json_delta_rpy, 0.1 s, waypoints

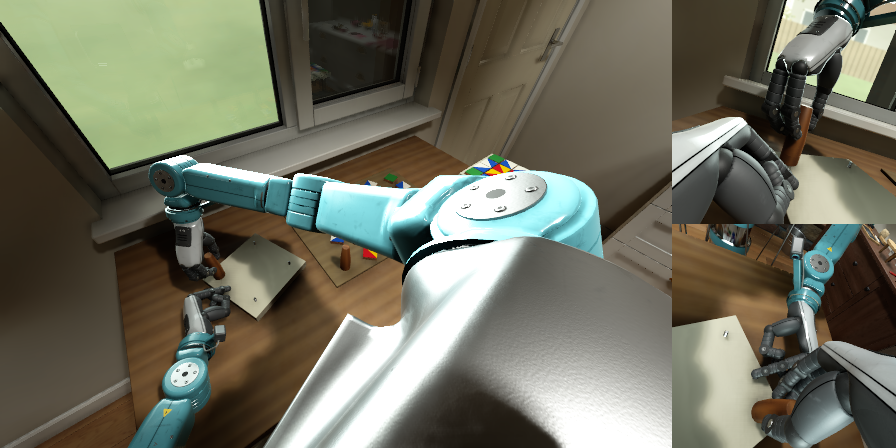R 545 -219 865, 11 -27 -96, -38 88 -29, 18, tips 16 30 124, 21 62 124, 4 65 125. L 498 -198 811, 13 -88 -46, -99 -6 -16, 0, tips 21 -44 80, 17 -48 125, 6 -43 74. Base. Head -57 47. Camera 102 -67 1383, 37 -58 -73, -84 -54 0

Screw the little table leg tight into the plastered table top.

{"right": {"position": {"x": 1.3, "y": 0.5, "z": -2.0}, "rotation": {"roll": 0.0, "pitch": 0.1, "yaw": -41.7}, "grip": 0.05, "thumb": {"thumb_x": 0.6, "thumb_y": 16.2, "thumb_z": -5.1}, "index": {"index_x": -0.9, "index_y": -6.6, "index_z": -1.9}, "middle": {"middle_x": 0.0, "middle_y": -5.7, "middle_z": -2.0}}, "left": {"position": {"x": 0.6, "y": 1.6, "z": -9.9}, "rotation": {"roll": 1.2, "pitch": 0.5, "yaw": 0.3}, "thumb": {"thumb_x": 0.7, "thumb_y": -0.5, "thumb_z": 0.3}, "index": {"index_x": -2.0, "index_y": -5.5, "index_z": 1.5}, "middle": {"middle_x": 0.0, "middle_y": 0.0, "middle_z": -0.1}}, "base": {"forward": 0.3, "left": 0.1, "turn_left": 0.0}, "head": {"pan": 0.5, "tilt": 0.0}}
